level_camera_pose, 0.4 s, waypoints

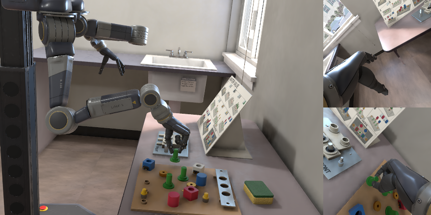R 88 481 1116, 0 100 0, 97 0 26, 5, tips 15 33 124, 15 61 126, 6 44 66, -10 41 57, -21 40 52. L -250 351 1809, 0 100 0, -99 0 -10, 96, tips 15 12 123, 21 -106 124, 4 -106 125, -13 -107 122, -28 -104 102. Base. Camera 556, 2 28 96, 100 -8 0
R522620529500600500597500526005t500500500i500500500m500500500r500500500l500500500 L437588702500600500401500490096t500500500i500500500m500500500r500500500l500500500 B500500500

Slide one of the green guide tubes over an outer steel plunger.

R519610549500600500597500526000t501508497i501493497m500501498r500501499l500500499
